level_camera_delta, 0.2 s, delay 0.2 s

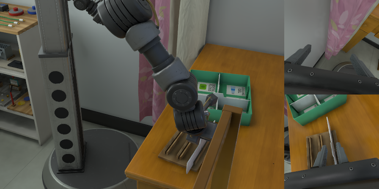R 187 691 834, 31 77 56, 87 1 -49, 26. L -139 695 1736, 77 64 2, 1 2 -100, 110. Base. Camera 1526, 0 54 84, 100 0 0

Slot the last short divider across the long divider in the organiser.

R500502501500500500474 L500500500 B500500500
